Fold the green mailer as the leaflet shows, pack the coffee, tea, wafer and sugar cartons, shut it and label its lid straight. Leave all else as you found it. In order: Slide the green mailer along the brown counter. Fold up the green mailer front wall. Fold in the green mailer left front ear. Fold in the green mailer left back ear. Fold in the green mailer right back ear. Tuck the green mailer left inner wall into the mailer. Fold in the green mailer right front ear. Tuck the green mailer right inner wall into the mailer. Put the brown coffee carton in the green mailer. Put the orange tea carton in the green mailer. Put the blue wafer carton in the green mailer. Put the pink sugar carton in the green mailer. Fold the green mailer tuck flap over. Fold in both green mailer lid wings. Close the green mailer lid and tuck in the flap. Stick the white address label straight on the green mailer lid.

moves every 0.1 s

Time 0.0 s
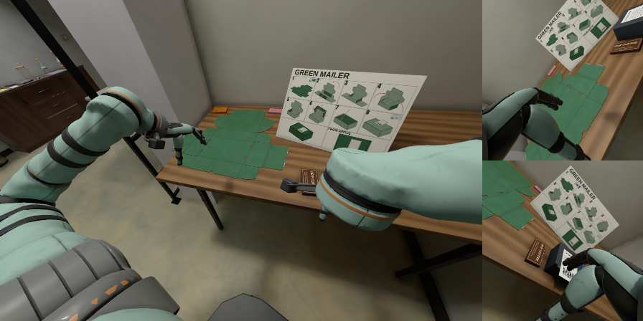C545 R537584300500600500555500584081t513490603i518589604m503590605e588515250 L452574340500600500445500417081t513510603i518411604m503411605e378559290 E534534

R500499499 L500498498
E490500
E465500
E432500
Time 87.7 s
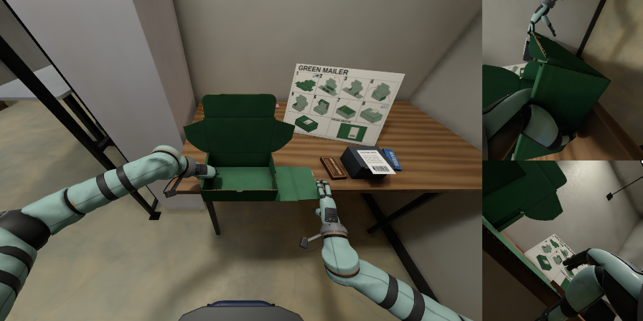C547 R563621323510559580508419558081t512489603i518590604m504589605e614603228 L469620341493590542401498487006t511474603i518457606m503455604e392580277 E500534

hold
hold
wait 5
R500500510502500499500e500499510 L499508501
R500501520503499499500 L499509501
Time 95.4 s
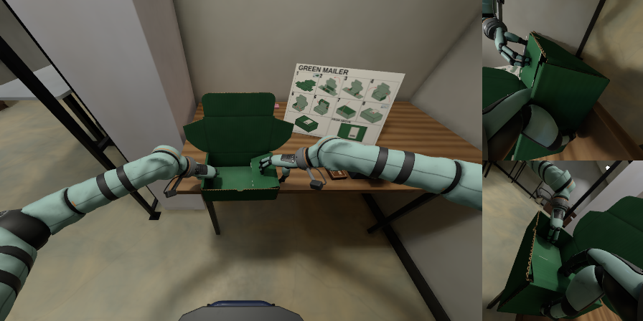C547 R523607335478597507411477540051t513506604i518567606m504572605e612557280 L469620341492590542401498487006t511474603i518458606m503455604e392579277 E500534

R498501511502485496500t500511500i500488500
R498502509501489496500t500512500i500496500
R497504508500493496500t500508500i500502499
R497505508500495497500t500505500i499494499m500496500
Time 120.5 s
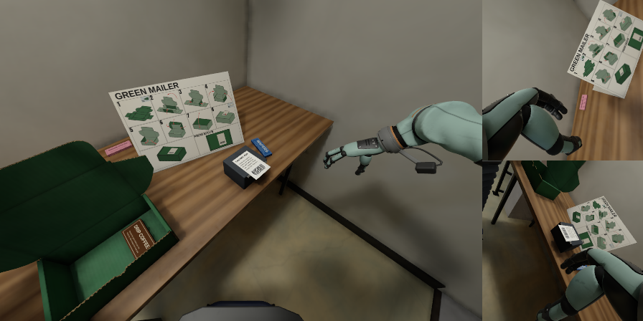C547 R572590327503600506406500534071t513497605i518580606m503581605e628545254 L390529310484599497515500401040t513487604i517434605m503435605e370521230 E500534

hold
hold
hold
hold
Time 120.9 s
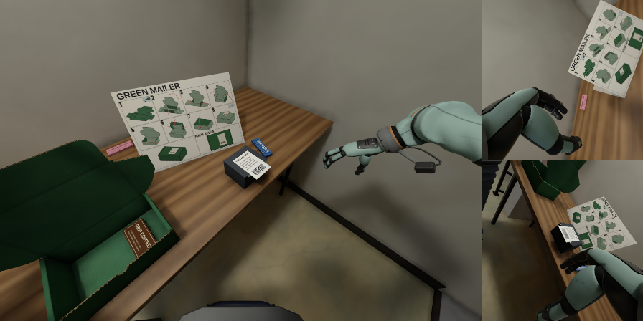C547 R572590328503600506406500534071t513497605i518580606m503581605e628546255 L390529310484599497515500401040t513487604i517434605m503435605e370521231 E500534

hold
hold
L483512504500496500500t500503500i500498500m500497500
L466526510500492500500t500508500i500492500m500491500
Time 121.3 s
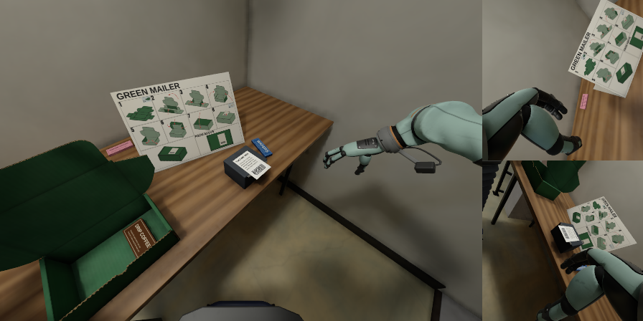C547 R572590328503600506406500534071t513497605i518580606m503581605e628546255 L387532311484599497517500401041t513487604i517434605m503434605e370521230 E500534

L459531512500491500500t500514500i500487500m500486500
L459531512501491500500t500515500i500485500m500485500
L460531512501492500500
L460531512501492501500i500495500
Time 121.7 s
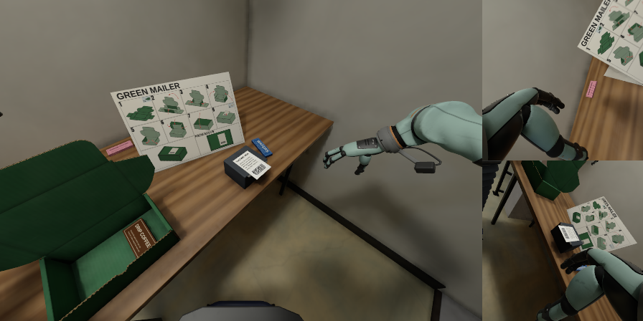C547 R572590328503600506406500534071t513497605i518580606m503581605e628546255 L370546317486599495530499405071t513502604i518418605m503419605e370521226 E500534

L459531512501491501500
L459531512500491501500
L460531512500491501500
L460531512501491501500
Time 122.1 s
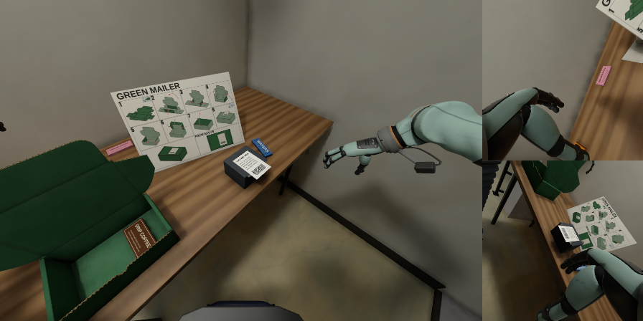C547 R572590328503600506406500534071t513497605i518580606m503581605e628546255 L352560323486599493542499409075t513504604i518417605m503417605e369524231 E500534

L461530512501491501500
L462530510501491501500
L463529507501491501500
L464529504501491501500
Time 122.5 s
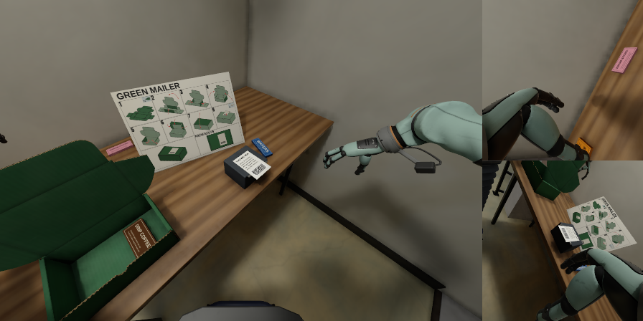C547 R572590328503600506406500534071t513497605i518580606m503581605e628546255 L336573327488599491554499416075t513504604i518417605m503417605e368529238 E500534

L465529499501490501500
L467529495500490501500
L468529490500490501500
L468529486500489501500
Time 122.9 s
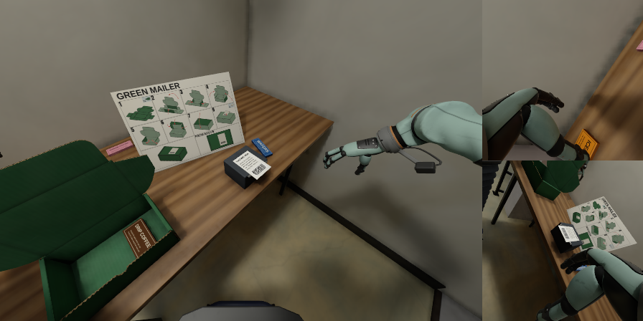C547 R572590328503600506406500534071t513497605i518580606m503581605e628546255 L321587326489599489566499425075t513504604i518417605m503417605e368536244 E500534

L469529484501489501500
L470528483501489501500e501513510
L471528482500489501500
L474525483500490501500
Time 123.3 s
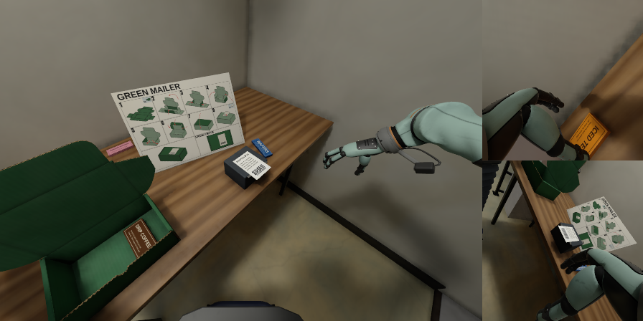C547 R572591328503600506406500534071t513497605i518580606m503581605e628546255 L307600319491599488577500437075t513504604i518417605m503417605e368542248 E500534

L484515489500494501500
L495504496
hold
hold
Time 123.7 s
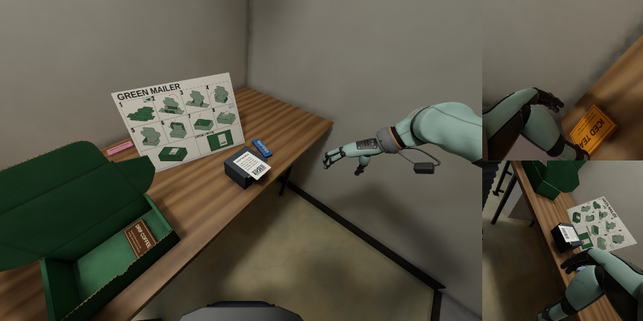C547 R573591328503600506406501534071t513497605i518580606m503581605e628546255 L303605317491599488581500441075t513504604i518417605m503417605e368545249 E500534

hold
hold
hold
L502498500
hold
